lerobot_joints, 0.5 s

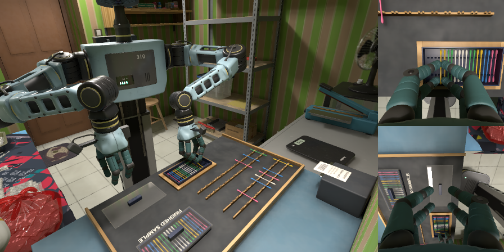R joints 75 45 -71 99 -100 99 40, 490 -191 145, 0 0 -100, -98 -21 0, 26, tips 19 -21 131, 19 21 131, -19 21 131, -19 -21 131. L joints 91 33 -113 119 -117 74 15, 419 95 45, 27 6 -96, 21 -98 0, 0, tips 19 7 131, 19 -7 130, -19 -9 131, -19 8 131. Torso joints 712. Base. Camera 986 -249 492, -78 45 -43, 51 86 -4
{"right_j1.pos": 74.6, "right_j2.pos": 44.6, "right_j3.pos": -71.1, "right_j4.pos": 98.9, "right_j5.pos": -99.7, "right_j6.pos": 99.4, "right_j7.pos": 39.6, "right_grip.pos": 23, "right_thumb_x.pos": 18.6, "right_thumb_y.pos": -21.1, "right_thumb_z.pos": 130.9, "right_index_x.pos": 18.6, "right_index_y.pos": 20.9, "right_index_z.pos": 131.2, "right_middle_x.pos": -18.6, "right_middle_y.pos": 21.0, "right_middle_z.pos": 131.2, "right_ring_x.pos": -18.6, "right_ring_y.pos": -20.9, "right_ring_z.pos": 131.2, "left_j1.pos": 91.3, "left_j2.pos": 33.3, "left_j3.pos": -112.7, "left_j4.pos": 118.9, "left_j5.pos": -117.0, "left_j6.pos": 73.8, "left_j7.pos": 14.5, "left_grip.pos": 0, "left_thumb_x.pos": 18.6, "left_thumb_y.pos": 6.6, "left_thumb_z.pos": 130.6, "left_index_x.pos": 18.6, "left_index_y.pos": -6.5, "left_index_z.pos": 130.5, "left_middle_x.pos": -18.6, "left_middle_y.pos": -9.1, "left_middle_z.pos": 130.6, "left_ring_x.pos": -18.6, "left_ring_y.pos": 8.0, "left_ring_z.pos": 130.6, "t1.pos": 712.0, "forward.pos": 0.0, "left.pos": 0.0, "turn_left.pos": 0.0}

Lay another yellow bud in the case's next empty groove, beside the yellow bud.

{"right_j1.pos": 74.6, "right_j2.pos": 44.6, "right_j3.pos": -71.1, "right_j4.pos": 98.9, "right_j5.pos": -99.7, "right_j6.pos": 99.4, "right_j7.pos": 39.6, "right_grip.pos": 24, "right_thumb_x.pos": 18.6, "right_thumb_y.pos": -21.4, "right_thumb_z.pos": 131.0, "right_index_x.pos": 18.6, "right_index_y.pos": 21.1, "right_index_z.pos": 131.2, "right_middle_x.pos": -18.6, "right_middle_y.pos": 21.3, "right_middle_z.pos": 131.2, "right_ring_x.pos": -18.6, "right_ring_y.pos": -21.1, "right_ring_z.pos": 131.2, "left_j1.pos": 92.1, "left_j2.pos": 33.9, "left_j3.pos": -112.1, "left_j4.pos": 119.5, "left_j5.pos": -116.1, "left_j6.pos": 74.3, "left_j7.pos": 14.1, "left_grip.pos": 8, "left_thumb_x.pos": 18.6, "left_thumb_y.pos": 12.2, "left_thumb_z.pos": 130.9, "left_index_x.pos": 18.6, "left_index_y.pos": -12.4, "left_index_z.pos": 130.9, "left_middle_x.pos": -18.6, "left_middle_y.pos": -13.1, "left_middle_z.pos": 131.6, "left_ring_x.pos": -18.6, "left_ring_y.pos": 12.4, "left_ring_z.pos": 131.2, "t1.pos": 712.0, "forward.pos": 0.0, "left.pos": 0.1, "turn_left.pos": 0.0}
